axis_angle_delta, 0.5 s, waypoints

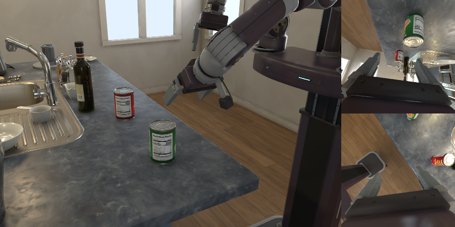R 344 -195 261, 26 18 -95, 89 -43 17, 94. L 580 44 200, 1 -72 -70, 100 0 1, 94. Camera 977 707 474, -43 -81 -39, -88 47 0

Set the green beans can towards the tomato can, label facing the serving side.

right position: 0.1 -0.1 0.0; rotation: -0.34 -0.94 -0.10 0.1
left position: -0.4 0.2 0.2; rotation: 0.09 0.58 -0.81 0.6
